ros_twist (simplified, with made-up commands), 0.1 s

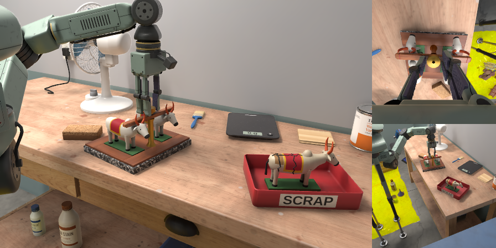R 623 -125 143, 0 0 -100, -98 20 0, 37. Base. Camera -98 -557 417, 85 38 -36, 42 -91 2

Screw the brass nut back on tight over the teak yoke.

twist: {linear: {x: 0.000, y: 0.000, z: 0.000}, angular: {x: -0.02, y: 0.05, z: 2.12}}
gripper: {position: 0.037}
cmd_vel: {linear: {x: 0.000, y: 0.000}, angular: {z: 0.00}}
